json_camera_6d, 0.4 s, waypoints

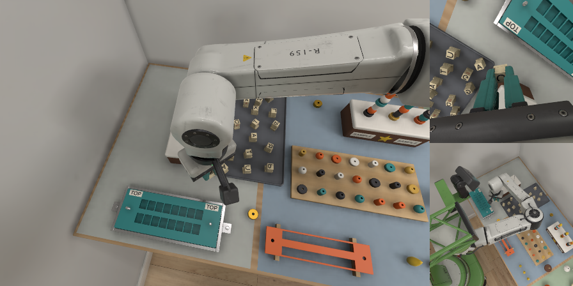R -13 62 456, 0 44 90, -83 51 -25, 15. Base. Head 11 64. Camera 1350, 0 -43 -90
{"arm": {"position": [-0.013, 0.062, 0.456], "rotation": [0.562, 0.745, -0.359, -0.827, 0.506, -0.246], "gripper": 0.015}, "base": [0.000, 0.000, 0.000], "head": [0.190, 1.122]}

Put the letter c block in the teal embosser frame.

{"arm": {"position": [-0.029, 0.117, 0.436], "rotation": [0.913, 0.369, -0.176, -0.408, 0.822, -0.397], "gripper": 0.008}, "base": [0.000, 0.000, 0.000], "head": [0.193, 1.120]}
